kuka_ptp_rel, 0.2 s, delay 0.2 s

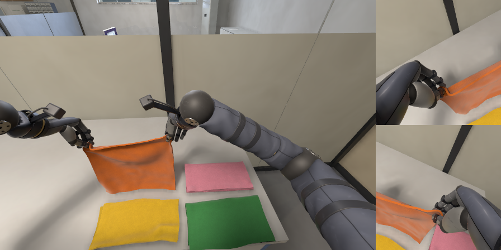R joints 71 14 -59 110 44 -96 78, 509 65 1088, -2 31 -95, 100 7 0, 0, tips 17 45 122, 22 59 126, 3 53 124, -12 50 121, -28 52 110. L joints 83 84 -71 122 77 -66 50, 484 330 1083, 3 -21 -98, -100 -8 -1, 0, tips 17 -46 122, 25 -58 126, 4 -54 124, -12 -50 122, -28 -52 110. Torso joints 712. Base. Head 0 38. Camera 137 0 1436, 79 0 -62, 0 -100 0

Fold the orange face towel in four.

L: PTP_REL {A1 0.00, A2 0.05, A3 0.01, A4 0.03, A5 0.02, A6 0.02, A7 -0.01}
